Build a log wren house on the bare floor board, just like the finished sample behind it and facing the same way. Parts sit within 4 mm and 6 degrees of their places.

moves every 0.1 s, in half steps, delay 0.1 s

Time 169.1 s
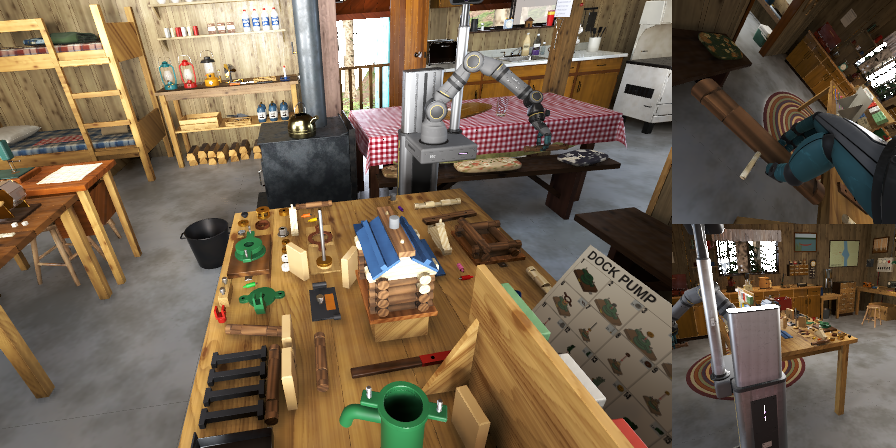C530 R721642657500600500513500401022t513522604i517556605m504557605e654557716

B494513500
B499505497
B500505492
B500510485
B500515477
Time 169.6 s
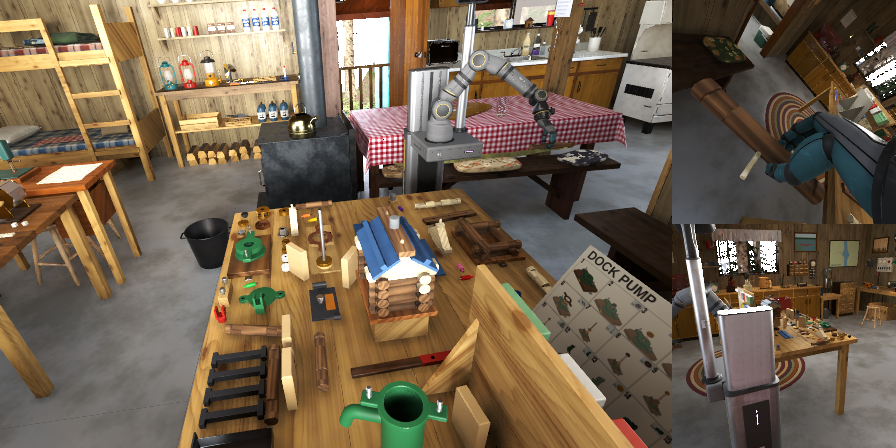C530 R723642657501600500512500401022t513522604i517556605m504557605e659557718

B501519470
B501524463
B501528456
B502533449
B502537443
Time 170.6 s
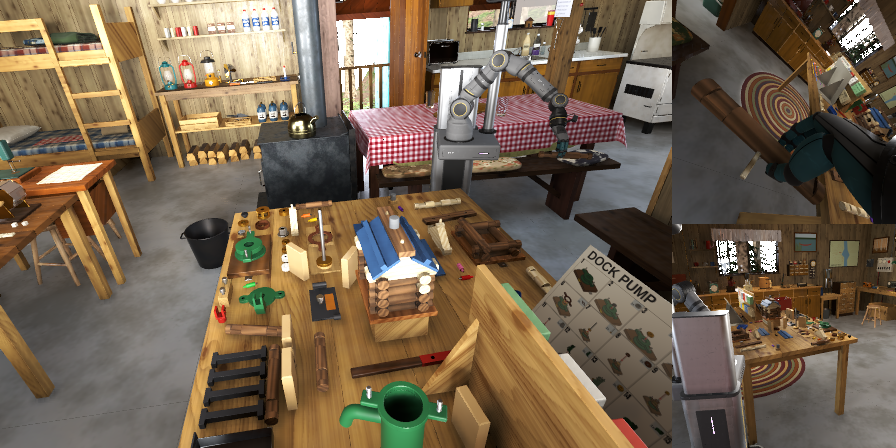C530 R721642623500600500476500403022t513522604i517556605m504557605e682557702

B505554417
B504556414
B504557412
B505558411
B505558410
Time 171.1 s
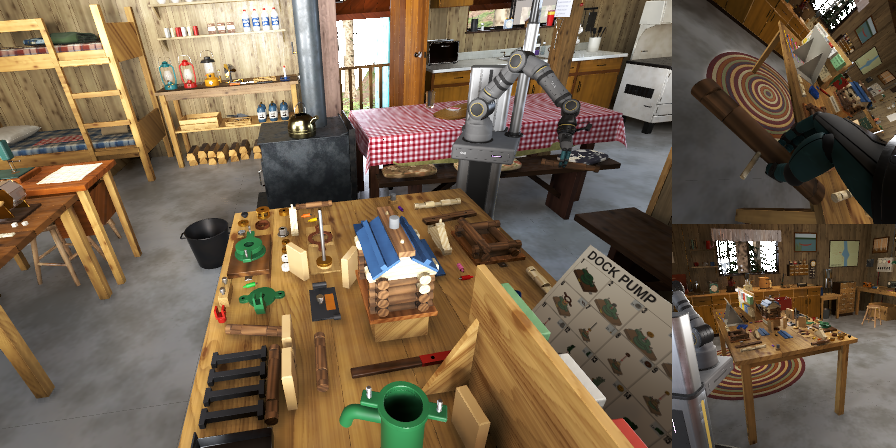C530 R709642597500600500448500414022t513522604i517556605m504557605e696557683

B505558410
B505558410
B505557412
Rm500494498 B504556413
B504555416
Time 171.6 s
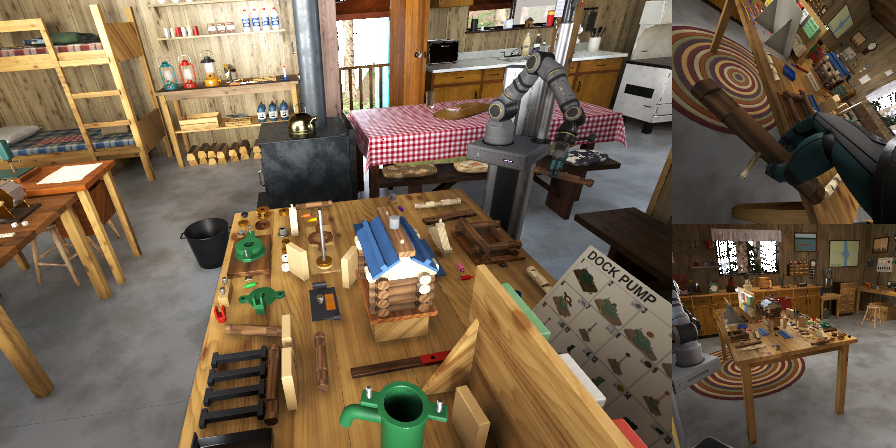C530 R689642575500600500424500435022t513522604i517556605m504557605e703557660

B504553419
B504551422
B503548426
B503545431
B502541436
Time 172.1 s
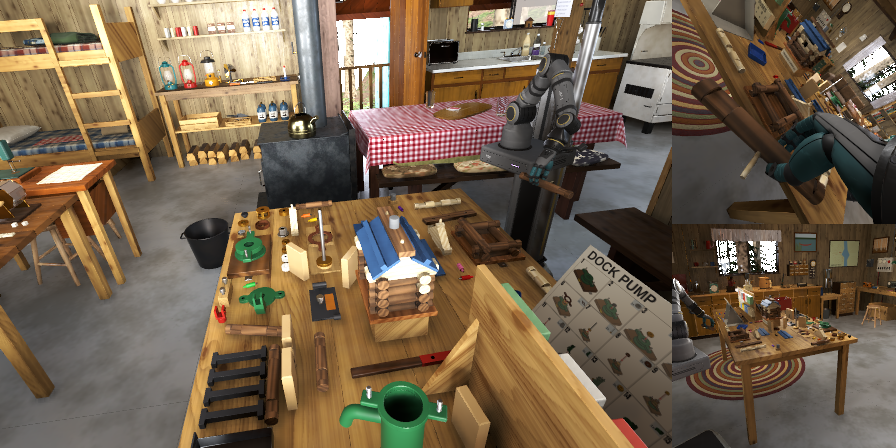C530 R667642561500600500409500458022t513522604i517556605m503557605e704557640

B502538441
B502534447
B502530454
B501526460
B500522467
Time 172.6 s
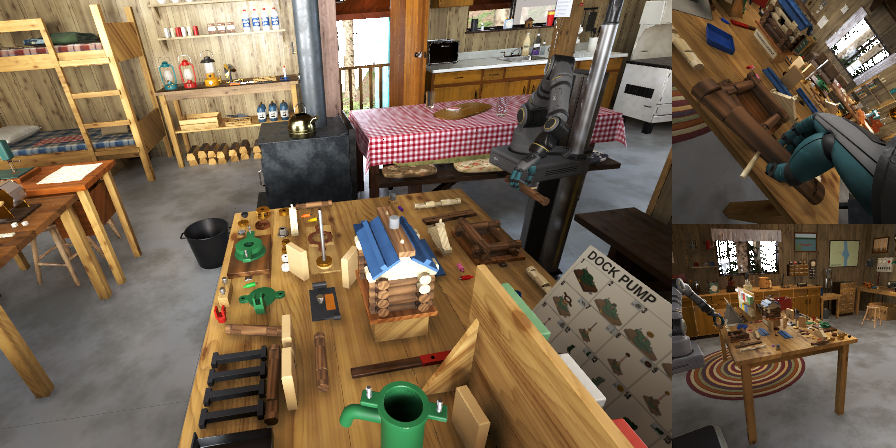C530 R648642555500600500402500478022t513522604i517556605m503557605e701557626

B500517474
B500512481
B500507489
hold
hold
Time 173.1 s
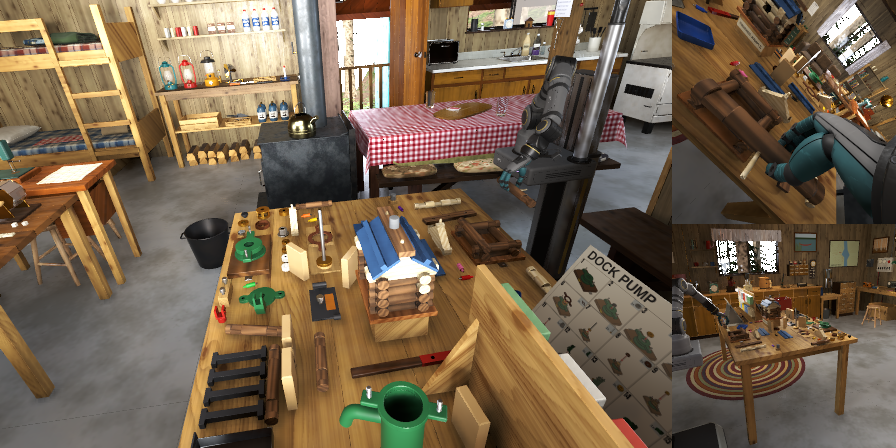C530 R642642554500600500401500484022t513522604i517556605m503557605e700557622

hold
hold
hold
B503505497
B510515492
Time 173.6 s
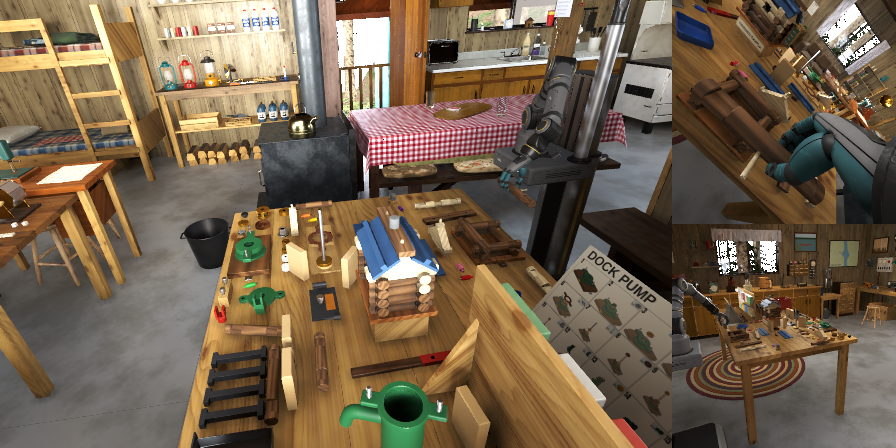C530 R642642554500600500401500484022t513522604i517556605m503557605e700557622

B517524488
B518525488
B511516492
hold
hold
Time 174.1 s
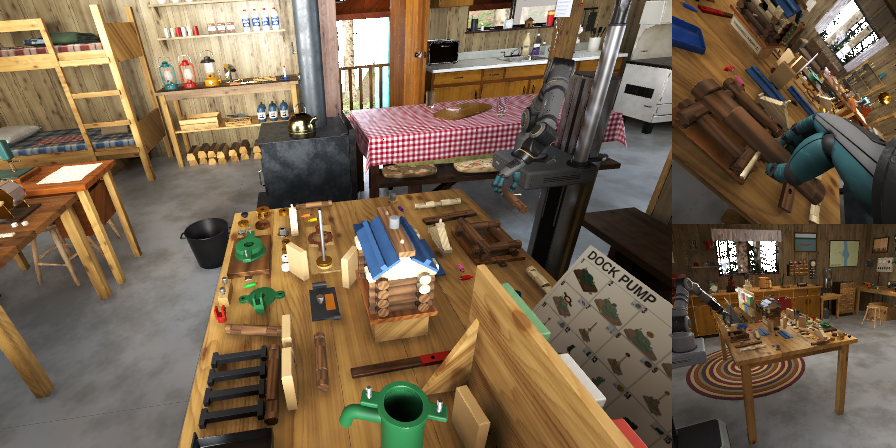C530 R634643546500600500401500487022t513522604i517556605m503557605e694557613

hold
hold
hold
hold
R490514487
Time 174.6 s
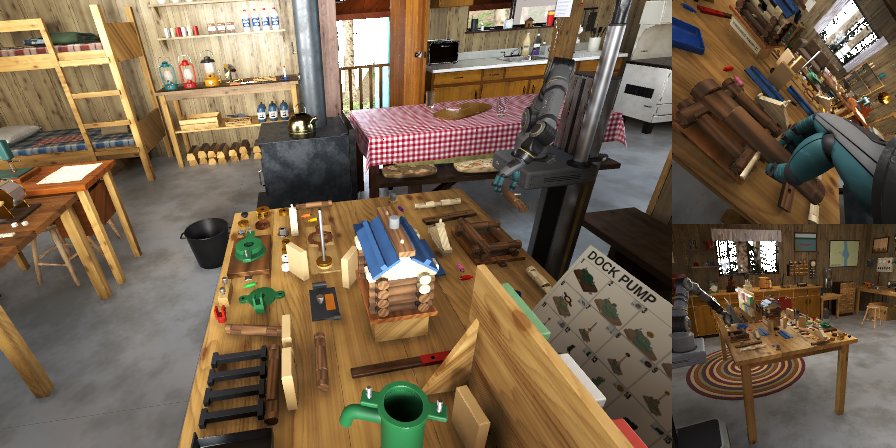C530 R634642547500600500401500487022t513522604i517556605m503557605e694557613

R483530470497500499500
R473552451495500498500
R467564438493500499500
R466572440493500499500
R469574448
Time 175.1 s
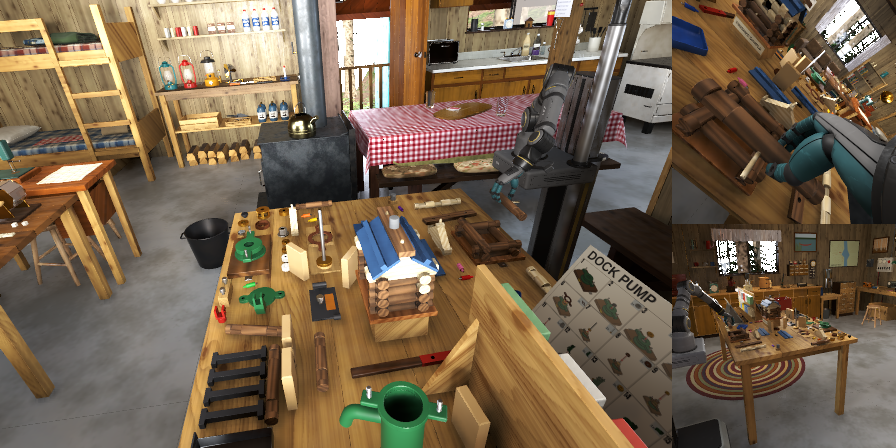C530 R630650539501600498401500487022t513522604i517556605m503557605e690565604

R479568465495498498500
R488556481
R495536493
R497518499498500501500
hold
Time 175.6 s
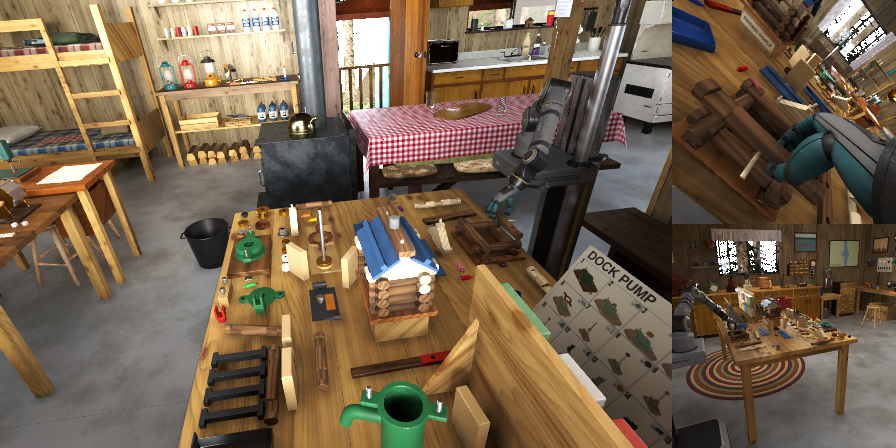C530 R627662533502600496401501486022t513522604i517556605m503557605e687573598

hold
hold
R500510500
R498520501
R498528501
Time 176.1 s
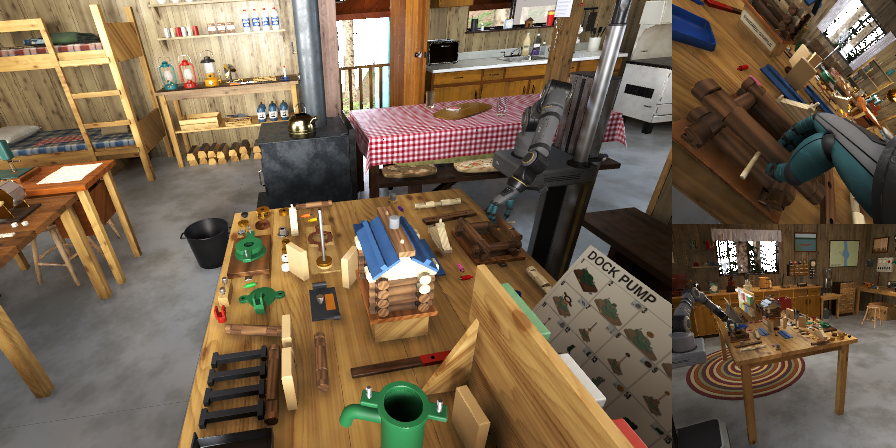C530 R627664533501600496401501487022t513522604i517556605m503557605e687574598

R498528501
R498526501
R499522503
R499518503
R499514503
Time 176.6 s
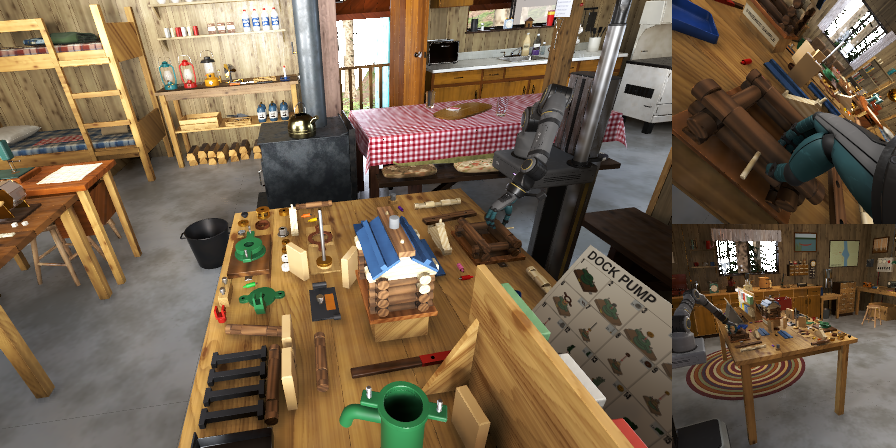C530 R627669533501600496401501487022t513522604i517556605m503557605e687577596

R499510503
R498506501
hold
hold
hold
R498498501
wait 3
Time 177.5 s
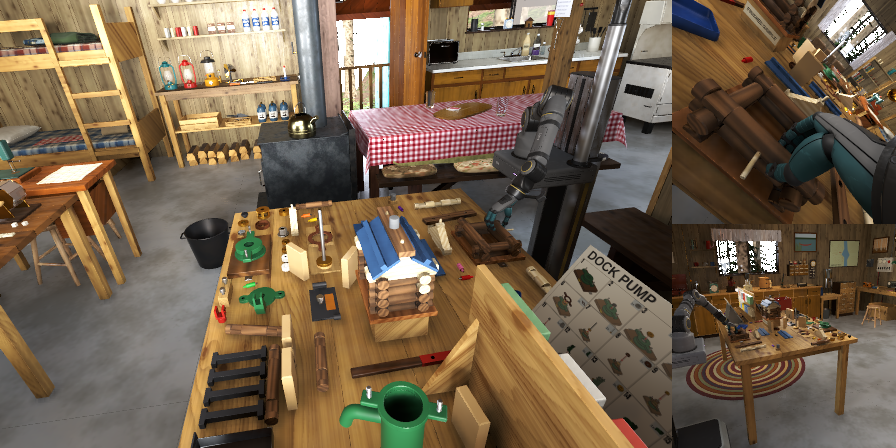C530 R627670533501600496401501487022t513522604i517556605m503557605e687578595

R499500503t501512497i500493498m500497499
Rt500502500i500499500m500499500
Rt500499500i500501500m500501500
Rt500499500i500501500m500501500
Rt500498500i500502500m500502500
Rt500498500i500503500m500503500
Rt500492500i500508500m500507500
Rm500507500
hold
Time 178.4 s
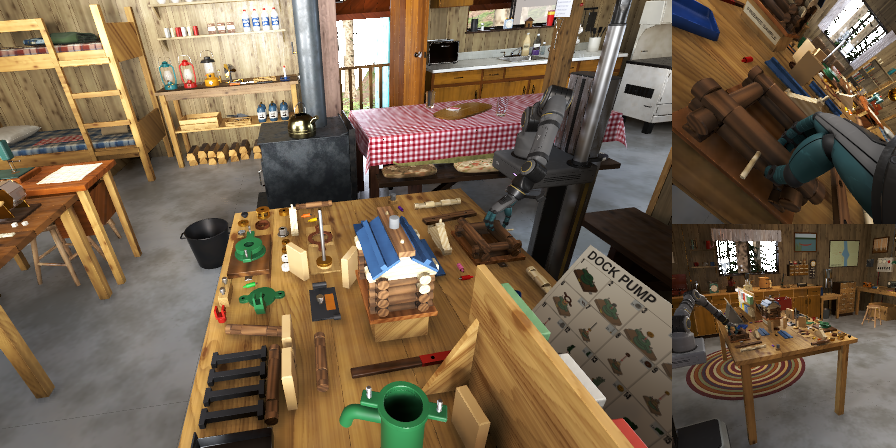C530 R627670533501600495401501487034t512516605i517563605m503563605e687578595

hold
hold
hold
R499490503
R499472503
R499452513
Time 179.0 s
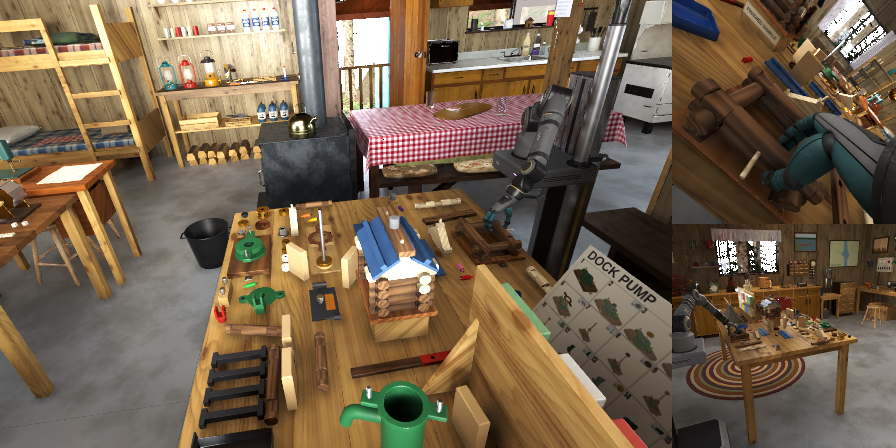C530 R627669533501600495401501487042t512512605i517566605m503566605e687577596

R501440539
R502440573
R504450611502502499500
R500464639
R491476658
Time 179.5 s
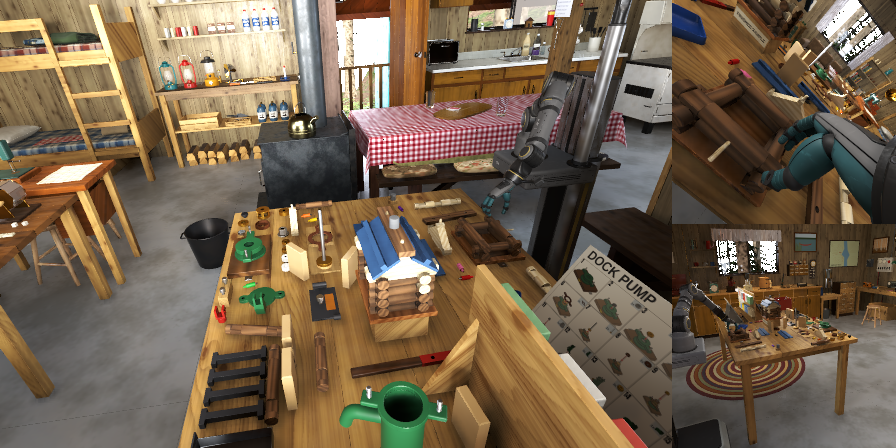C530 R627659547501600495401500487042t512512605i517566605m503566605e691564605

R474482665502500499500
R448486661
R426486653
R407486645504500500500
R402486643
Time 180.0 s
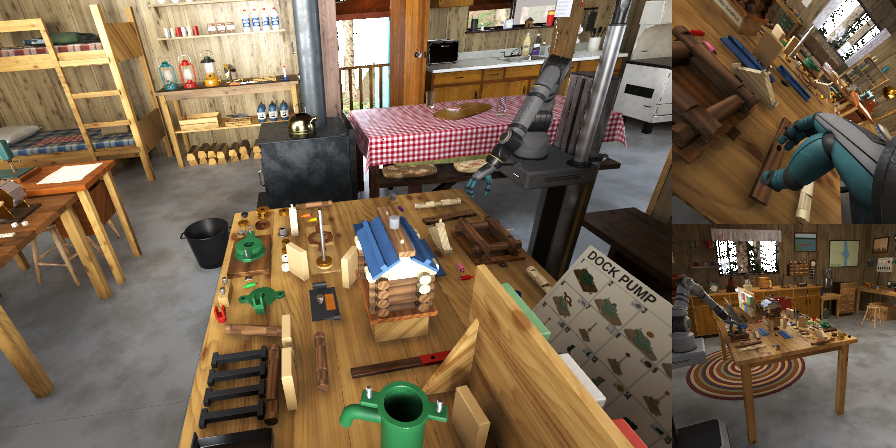C530 R617655577501600496401501487042t512512605i517566605m503566605e689554618

R404488647
R410488651
R417490654
R423490656
R430490658
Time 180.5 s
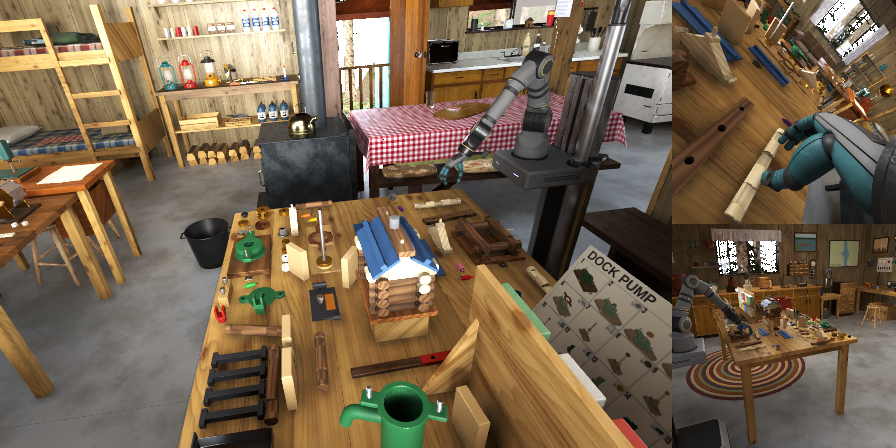C530 R599653609501600498401501487042t512512605i517566605m503566605e678551632

R439490660
R455488660
R471488662501502502500e489498618
R490490663e508500618
R506492664e524502618
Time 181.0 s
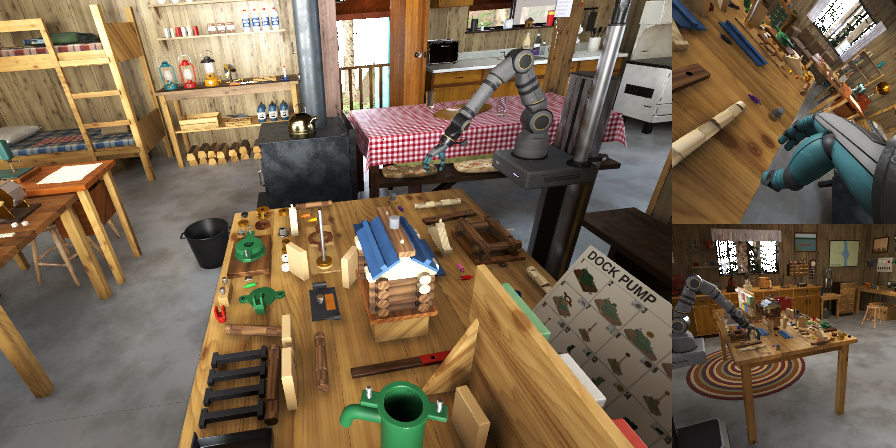C530 R592652637501600498401500487042t512512605i517566605m503566605e673551654

R519492670e539506623
R529492672e551512626
R532490673e564520625
R536490674502500499500e570528620
R544490670e581534609
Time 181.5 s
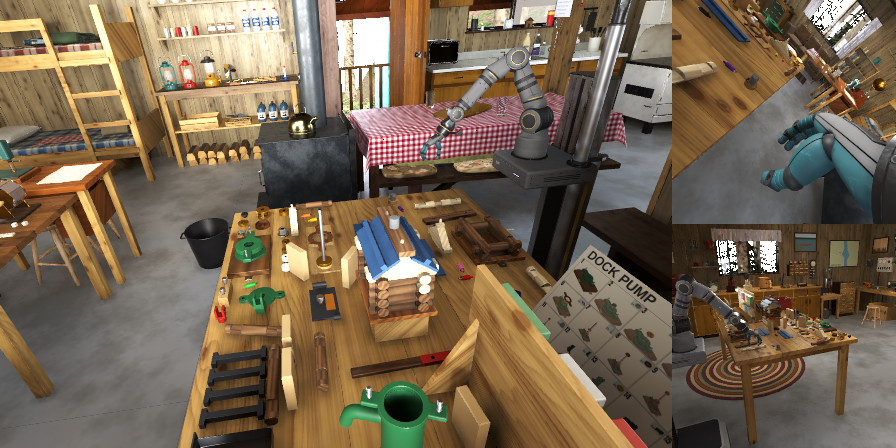C530 R598650673501600498401501487042t512512605i517566605m503566605e682553678

R555488668e591536596
R572490661e601536581
R586488653
R600488645
R606488638
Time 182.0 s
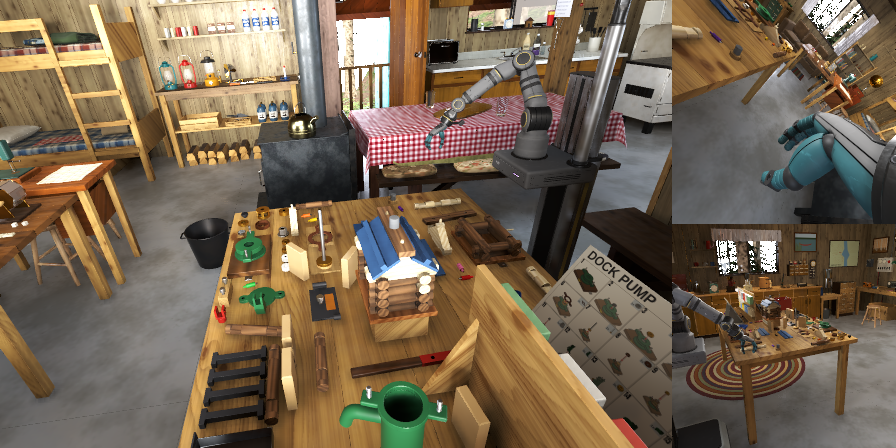C530 R613648703501600499401501487042t512512605i517566605m503566605e702560694

R604486638503500501500
R596486640
R581486635
R567488628
R552490613
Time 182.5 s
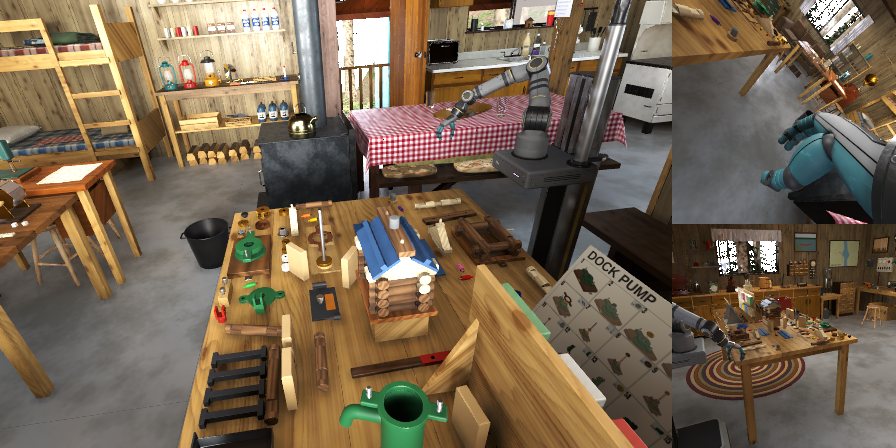C530 R631646730500600500401500487042t512512605i517566605m503566605e718569699

R540492594
R525494563
hold
hold
hold
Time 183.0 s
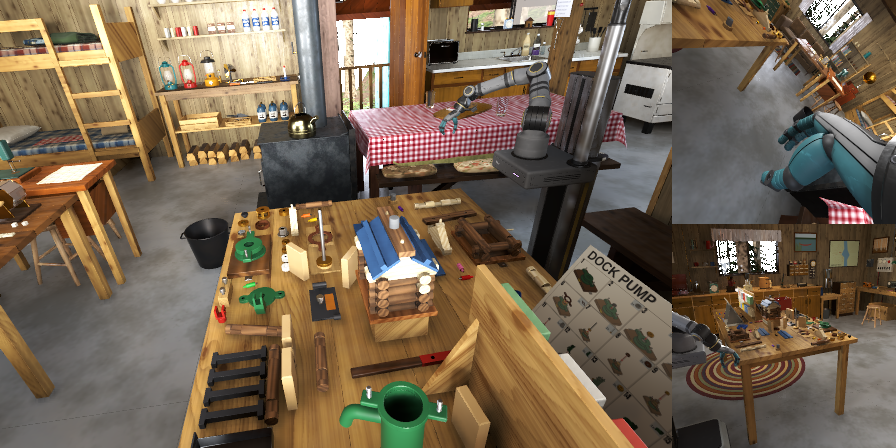C530 R635645740500600500401500487042t512512605i517566605m503566605e720573702

hold
hold
hold
hold
R497500497
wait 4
R499500498 B496496500
B488489499
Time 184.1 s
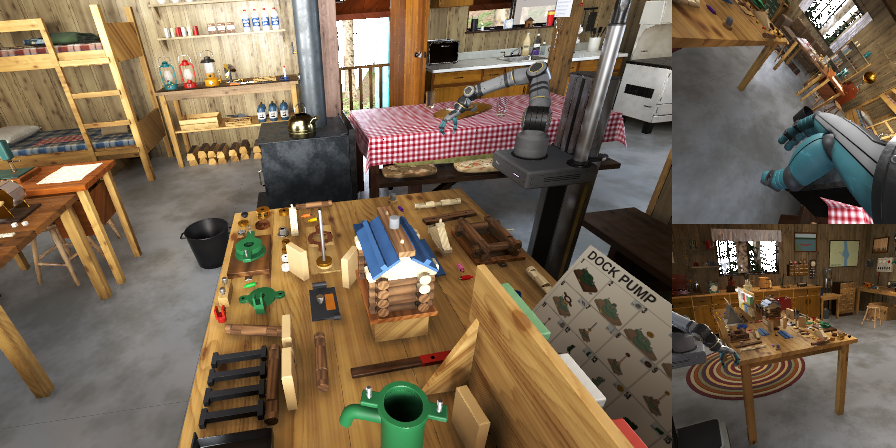C530 R635645740500600500401500487042t512512605i517566605m503566605e720573703

B483485498
B486488498
B494494501
B499495506
B501492513
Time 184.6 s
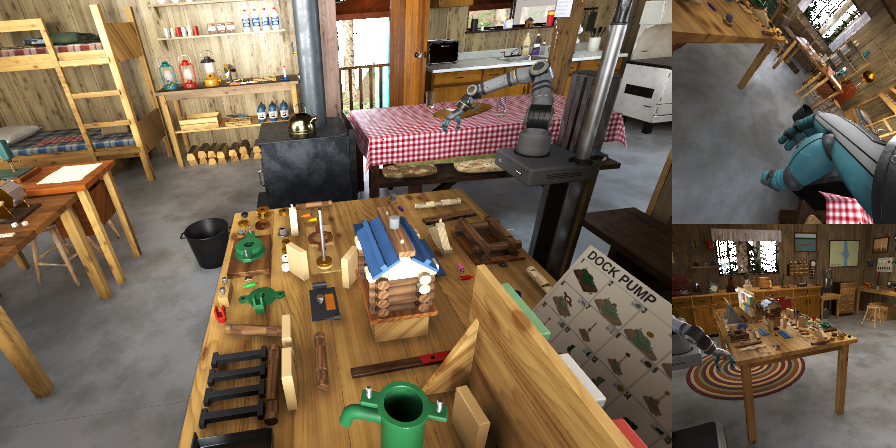C530 R639645745500600500401500487042t512512605i517566605m503566605e725573708

B501486520
B501482528
B501477535
B501473541
B501468547
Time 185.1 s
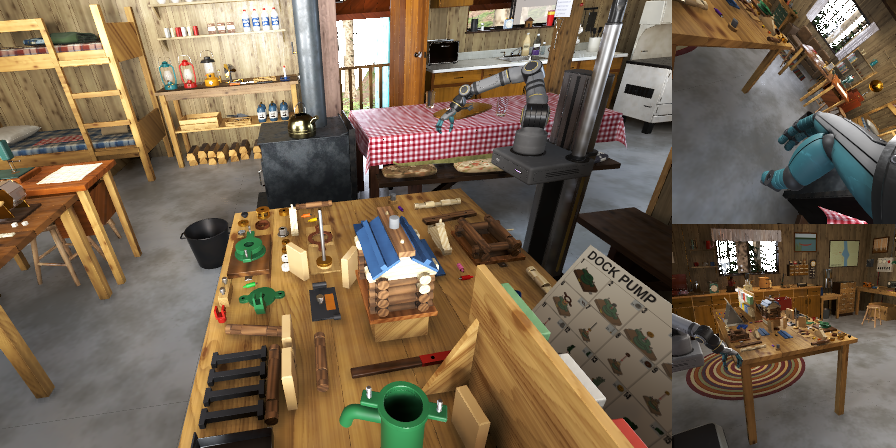C530 R627645746500600500403500475042t512512605i517566605m503566605e718573718

B501465554
B502461560
B503457565
B503454570
B503451574
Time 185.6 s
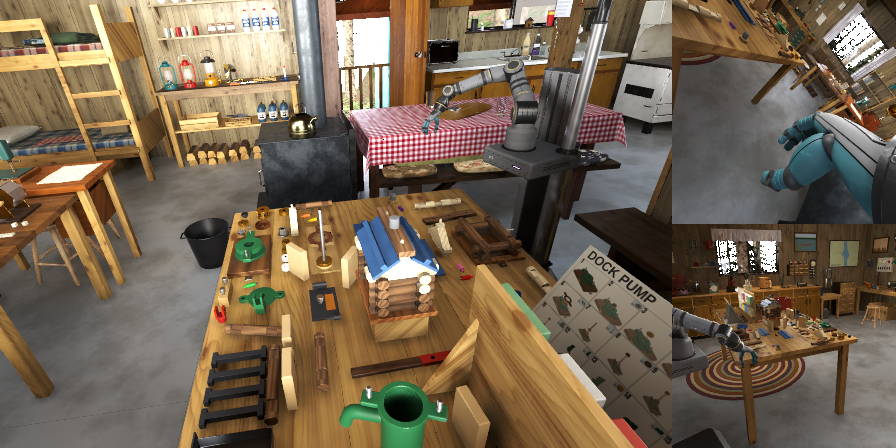C530 R605645743500600500411500454042t512512605i517566605m503566605e700573736

B503449578
B504446581
B505444585
B505443587
B505442589
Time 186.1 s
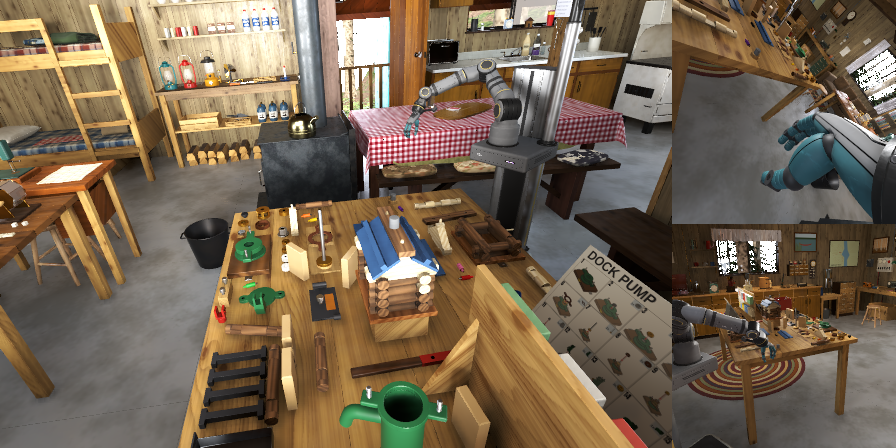C530 R580645734500600500426500432042t512512605i517566605m503566605e671573753

B504441589
B505441590
B505441590
B505441590
B504442588
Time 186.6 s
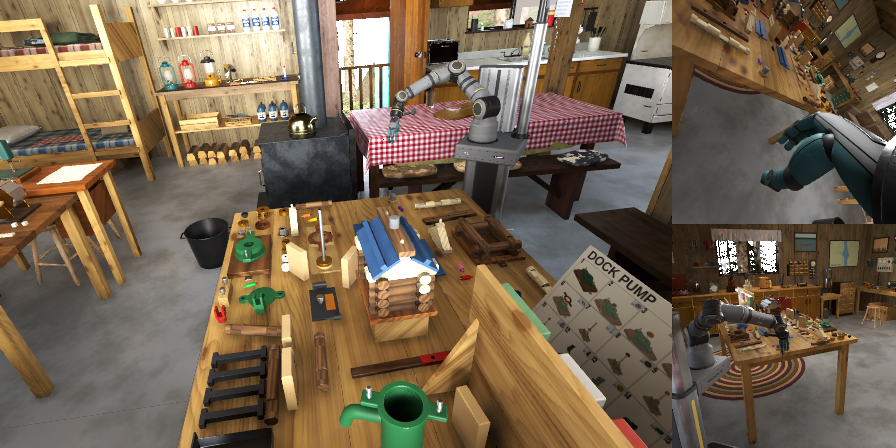C530 R553645712500600500454500411042t512512605i517566605m503566605e636573761

B504443586
B504445584
B504447581
B504449577
B503452573
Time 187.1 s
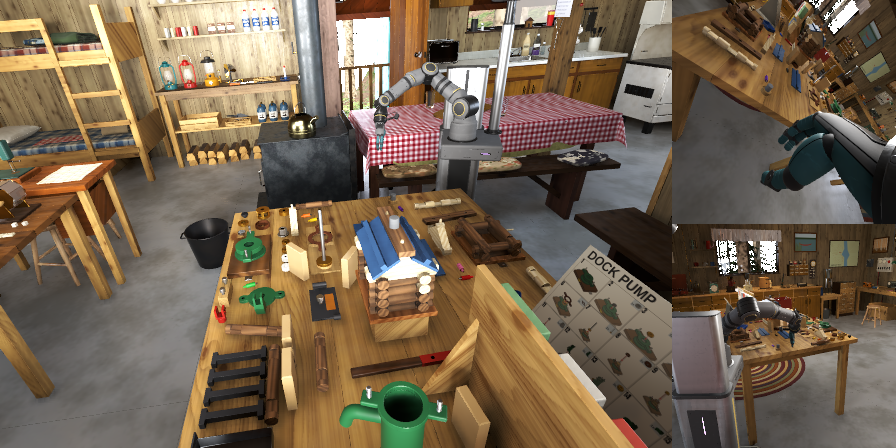C530 R537645689500600500482500402042t512512605i517566605m503566605e602573759

B503455569
B503458564
B502461558
B502465552
B501470546
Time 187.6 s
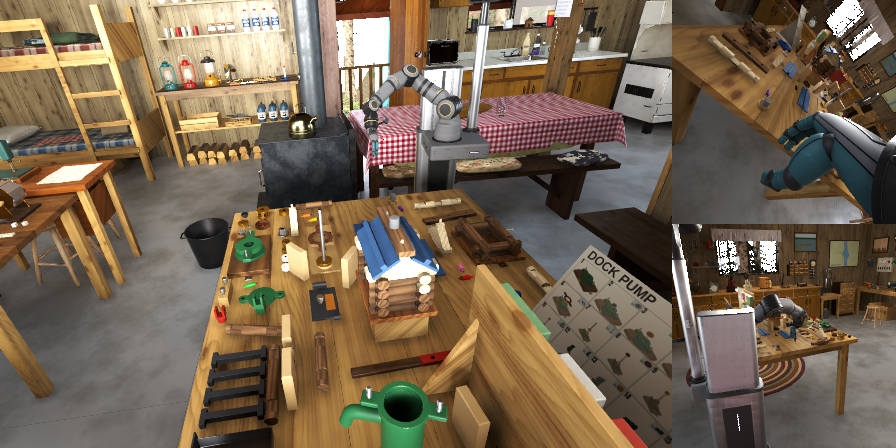C530 R531645670500600500501500400042t512512605i517566605m503566605e578573751

B501474540
B501478534
B501483526
B500488519
B500492512
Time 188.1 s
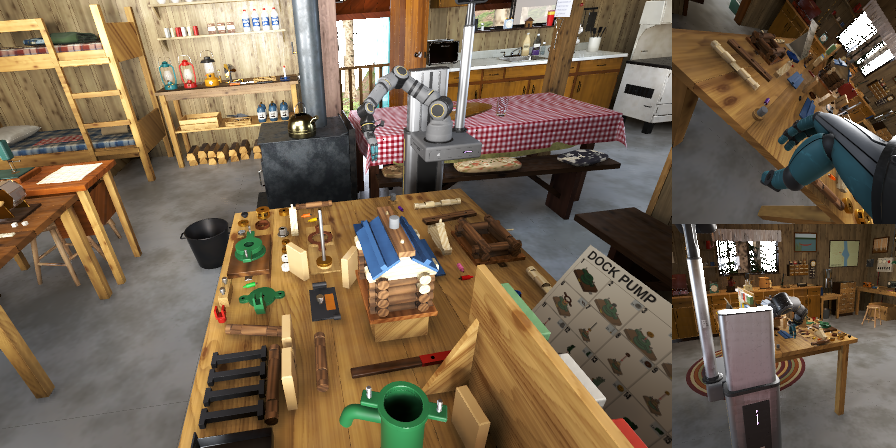C530 R529645659500600500512500401042t512512605i517566605m503566605e567573744

hold
hold
hold
hold
hold
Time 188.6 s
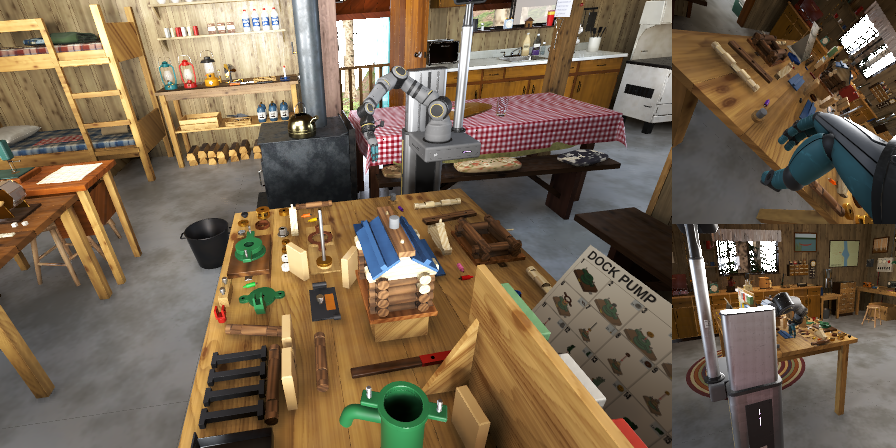C530 R529645658500600500513500401042t512512605i517566605m503566605e566573744

B500499500
B503493500
B507482500
B512469500
B517457500
B520448500
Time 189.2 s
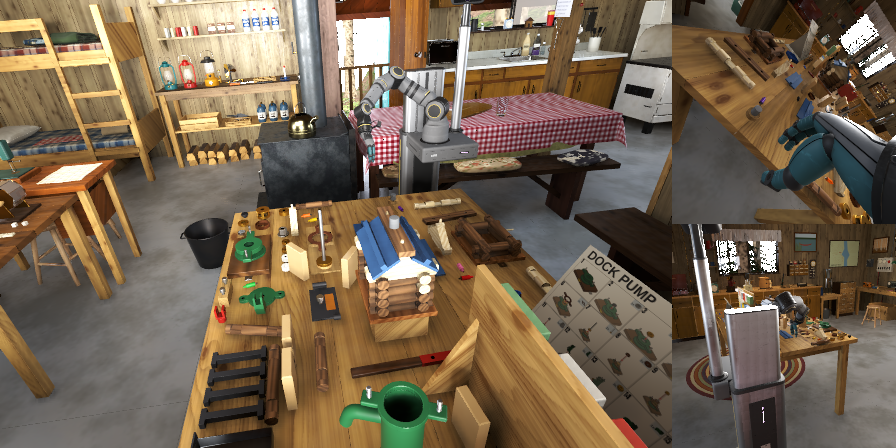C530 R519645653500600500513500401042t512512605i517566605m503566605e555573738

B523442500
B524439500
B524437500
B523439500
B522444500
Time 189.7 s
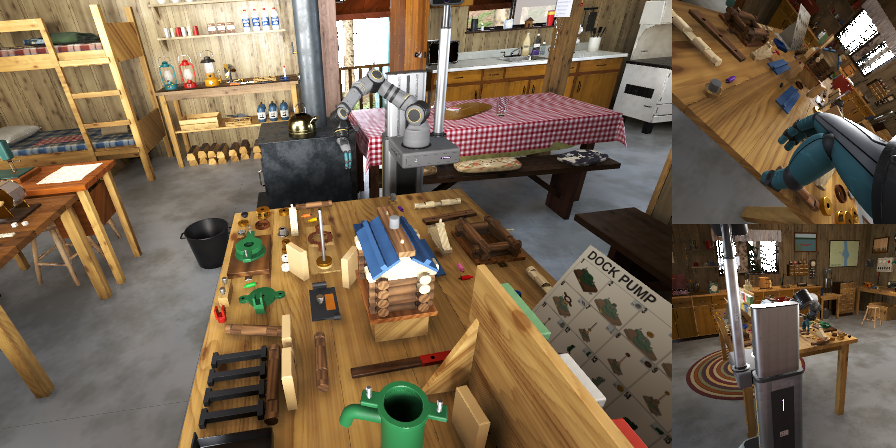C530 R489645637500600500513500401042t512512605i517566605m503566605e526573722

B519452500
B515462500
B510474500
B505487500
hold
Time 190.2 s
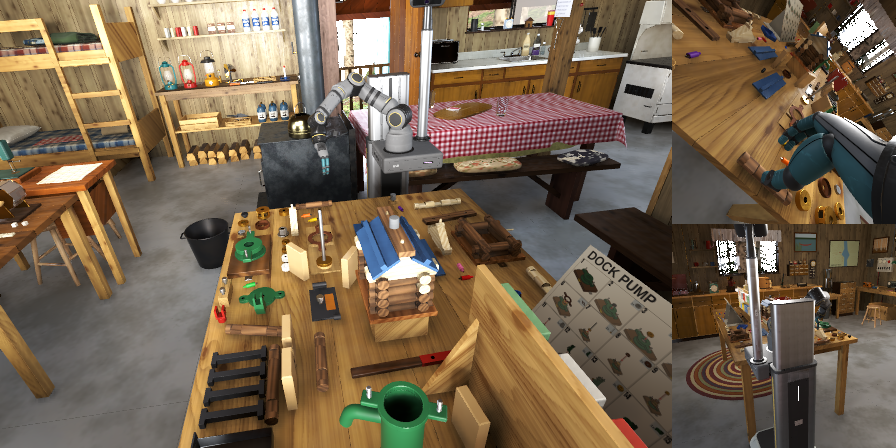C530 R473645628500600500513500401042t512512605i517566605m503566605e510573713

hold
hold
hold
hold
hold
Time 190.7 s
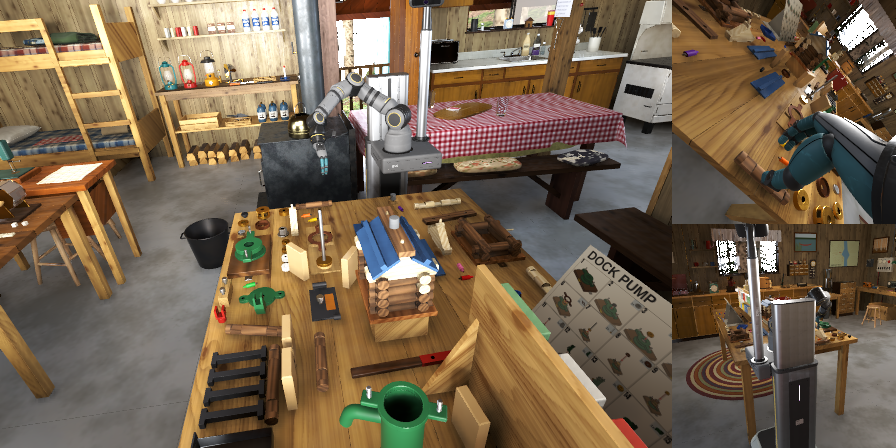C530 R473645628500600500513500401042t512512605i517566605m503566605e510573713

R489516489
R476536480
R460558467
R451574460
R445580458
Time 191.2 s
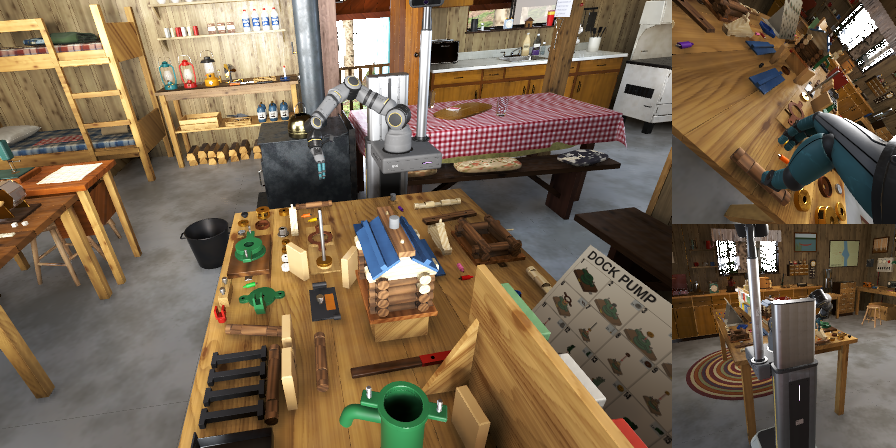C530 R467654623501600500513500401042t512512605i517566605m503566605e505579709

R449578461
R457564466
R468550475
R480530483
hold
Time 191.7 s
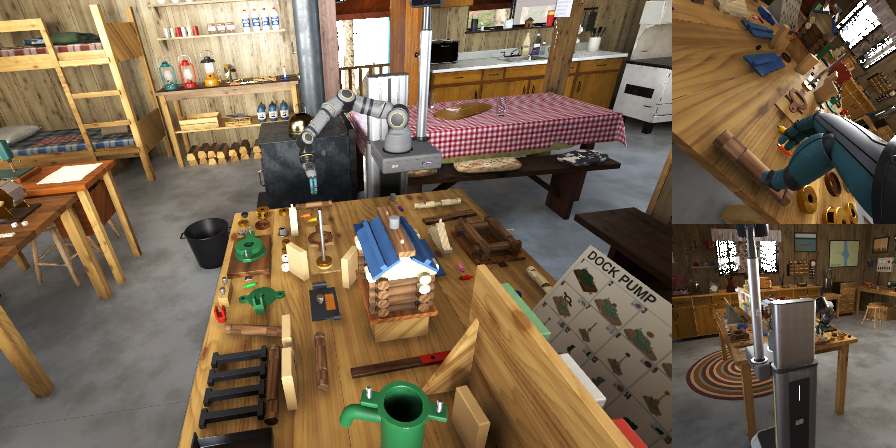C530 R460665618501600500513500401042t512512605i517566605m503566605e499590700

hold
hold
hold
R501520497
R501542497500502500500
R501564497
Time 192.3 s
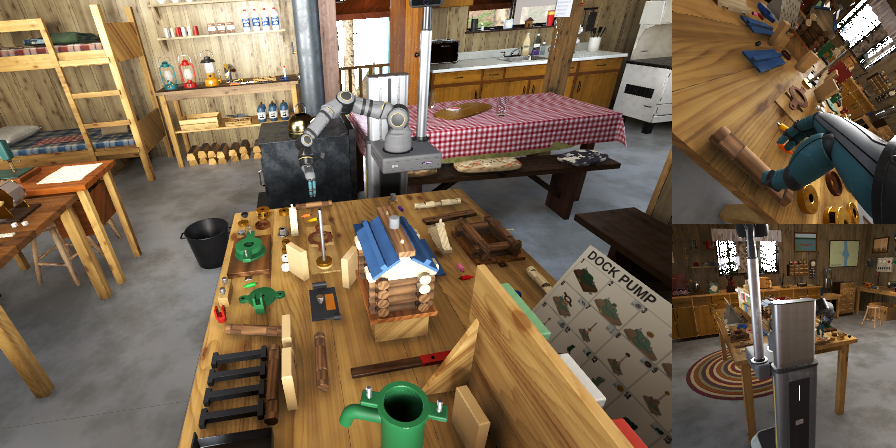C530 R459668618500600500513500401042t512512605i517566605m503566605e499591699

R499574498
R499568498
R499556498
R501536497
hold
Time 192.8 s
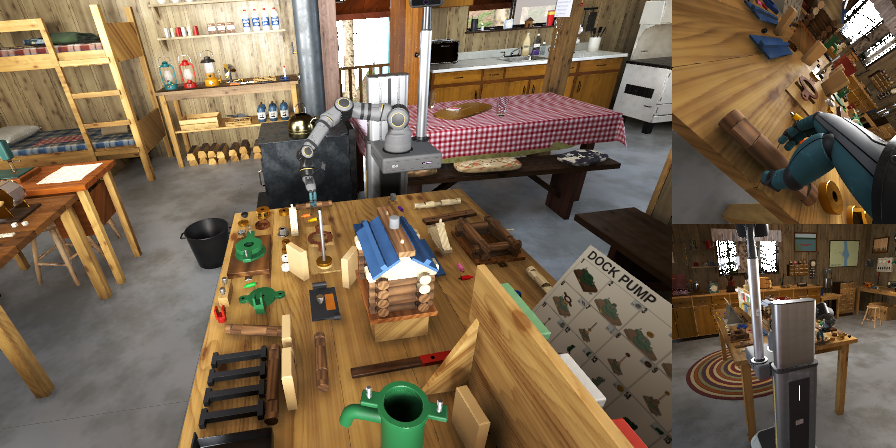C530 R459680617501600500512500401042t512512605i517566605m503566605e497598698

hold
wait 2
R502500499t500504500i500498500m500497500
Rt500506500i500495500m500495500
hold
Rt500505500i500496500m500495500
